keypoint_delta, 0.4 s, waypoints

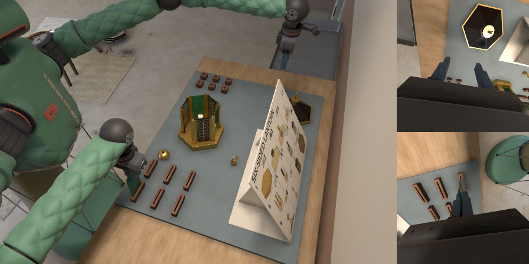R -237 805 522, 0 100 0, -94 0 35, 2. L 311 709 978, 0 100 0, -36 0 -93, 58. Base. Camera 918, -3 75 66, 100 3 0

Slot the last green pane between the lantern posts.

R508398512497500503504500499 L500500500499499500499499500 B500500500
